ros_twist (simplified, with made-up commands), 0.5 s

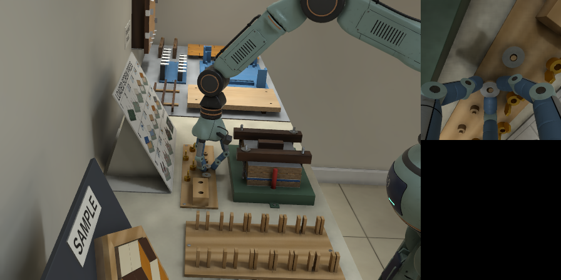R 591 -104 14, 2 0 -100, 99 14 2, 19, tips 0 -20 145, 15 8 145, -14 8 146. Base. Camera 471 1237 671, 8 -92 -40, -99 -11 7

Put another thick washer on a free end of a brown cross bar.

twist: {linear: {x: -0.089, y: 0.013, z: 0.150}, angular: {x: 0.00, y: -0.04, z: -0.02}}
gripper: {position: 0.004}
thumb: {thumb_x: 0.000, thumb_y: 0.000, thumb_z: 0.000}
index: {index_x: 0.000, index_y: 0.000, index_z: 0.000}
middle: {middle_x: 0.000, middle_y: 0.001, middle_z: 0.002}
cmd_vel: {linear: {x: 0.000, y: 0.000}, angular: {z: 0.000}}
